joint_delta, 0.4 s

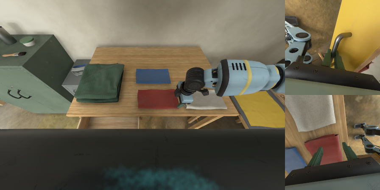R joints 111 46 -114 115 75 -68 -18, 434 -213 856, 7 0 -100, -100 -1 -7, 62. L joints 38 55 -124 123 -57 -75 34, 105 210 683, 62 -25 -74, 77 1 64, 12. Torso joints 452. Base. Head 0 57. Camera 156 -1 1353, 54 0 -84, 0 -100 0

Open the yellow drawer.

R501499501501500499501500 L480499495493483490507488 B500500500
